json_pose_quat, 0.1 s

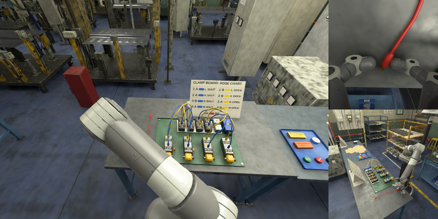R 519 227 5, -7 -8 -99, -18 -98 9, 26, tips 0 -26 157, 30 125 157, 0 24 160, -30 123 159. Base. Head -13 45. Camera 19 139 904, 69 -16 -71, -22 -97 0
{"arm": {"position": [0.519, 0.227, 0.005], "rotation": [0.041, 0.995, -0.090, -0.033], "gripper": 0.026, "thumb": [0.000, -0.026, 0.157], "index": [0.030, 0.125, 0.157], "middle": [0.000, 0.024, 0.160], "ring": [-0.030, 0.123, 0.159]}, "base": [0.000, 0.000, 0.000], "head": [-0.225, 0.789]}

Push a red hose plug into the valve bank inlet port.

{"arm": {"position": [0.533, 0.241, 0.004], "rotation": [0.037, 0.985, -0.168, -0.031], "gripper": 0.028, "thumb": [0.000, -0.027, 0.159], "middle": [0.000, 0.023, 0.160], "ring": [-0.030, 0.126, 0.156]}}
